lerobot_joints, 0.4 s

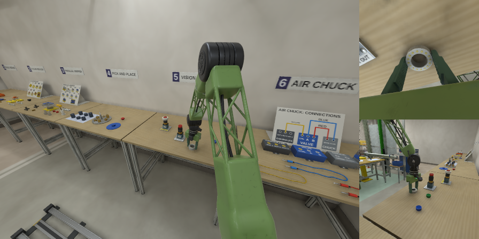R joints -3 33 115 0 31 39, 757 36 9, 0 0 -100, -59 -81 0, 56. Torso joints 529. Base. Camera 31 188 639, 88 -6 -46, -7 -100 0
{"j1.pos": -3.0, "j2.pos": 33.4, "j3.pos": 115.3, "j4.pos": 0.1, "j5.pos": 31.3, "j6.pos": 39.0, "grip.pos": 54, "t1.pos": 529.2, "forward.pos": 0.0, "left.pos": 0.0, "turn_left.pos": 0.0}

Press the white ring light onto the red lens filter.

{"j1.pos": -3.5, "j2.pos": 30.2, "j3.pos": 111.2, "j4.pos": 0.1, "j5.pos": 38.6, "j6.pos": 38.1, "grip.pos": 45, "t1.pos": 529.2, "forward.pos": 0.1, "left.pos": 0.1, "turn_left.pos": 0.0}
